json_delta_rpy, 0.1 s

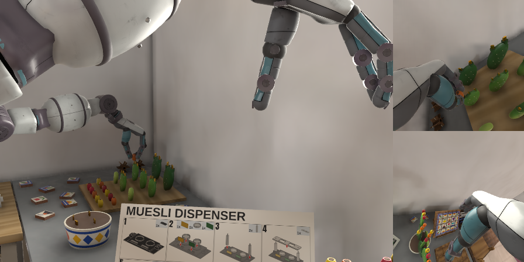R 697 -651 560, 8 -6 -99, 80 -59 10, 119, tips 21 -14 152, 30 130 154, 6 130 155. L 750 700 132, 0 3 -100, -100 -7 0, 8, tips 21 -41 153, 35 -70 155, 9 -70 154. Camera 363 -1115 629, 34 92 -21, 94 -35 1

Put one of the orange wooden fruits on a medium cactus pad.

{"left": {"position": {"x": 0.2, "y": 0.2, "z": -2.2}, "grip": 0.00}}
